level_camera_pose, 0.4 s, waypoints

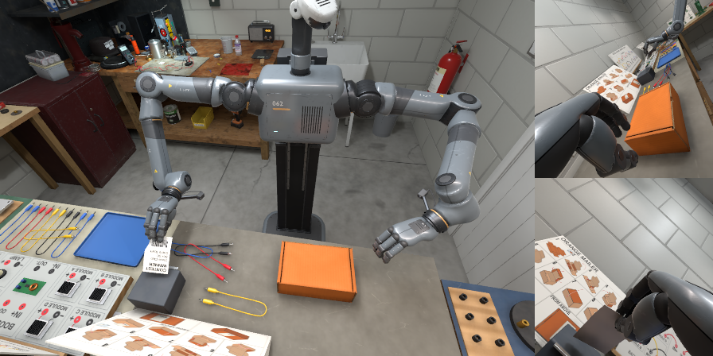R -358 659 428, -17 54 -83, 3 -83 -55, 0, tips 16 40 122, 24 51 124, 6 53 124, -12 46 120. L 308 675 379, -36 93 -12, 87 38 32, 31, tips 17 -23 123, 26 -71 125, 6 -70 124, -15 -71 121. Base. Camera 831, -3 70 71, 100 4 0
R411665357483554417503417445000t500500500i500500500m500500500r500500500 L577669345464593488587538532031t500500500i500500500m500500500r500500500 B500500500

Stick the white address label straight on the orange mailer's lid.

R425662358484551415504415448000t502511497i499491497m500495498
